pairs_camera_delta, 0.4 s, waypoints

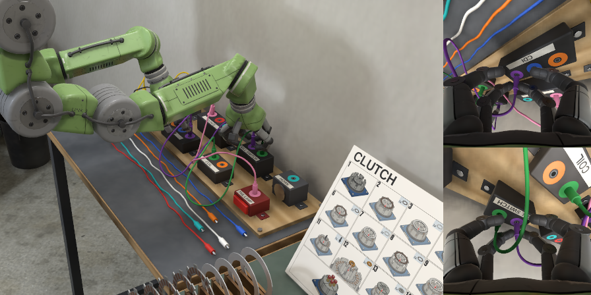R 73 -13 1593, 15 59 79, -93 -19 31, 36, tips 18 -26 131, 18 26 130, -18 10 144, -18 -12 145. L -104 -52 1688, 39 84 38, 9 -45 89, 36, tips 18 26 131, 18 -26 130, -18 -13 145, -18 9 143. Base. Camera 904, 1 -85 -52

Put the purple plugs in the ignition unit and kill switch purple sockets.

R: position x=+0 y=+3 z=+2 rotation rx=-0.2 ry=-0.1 rz=+0.2 thumb thumb_x=+0 thumb_y=+1 thumb_z=-1 index index_x=+0 index_y=+0 index_z=+1 middle middle_x=+0 middle_y=-12 middle_z=-6 ring ring_x=-1 ring_y=+13 ring_z=-5 | L: position x=-1 y=+4 z=+2 rotation rx=+0.0 ry=-0.2 rz=+0.4 grip=+1 thumb thumb_x=+0 thumb_y=+0 thumb_z=+0 index index_x=+0 index_y=+0 index_z=+0 middle middle_x=-1 middle_y=+14 middle_z=-6 ring ring_x=+0 ring_y=-9 ring_z=-4 | base forward=+0 left=+0 turn_left=+0.0
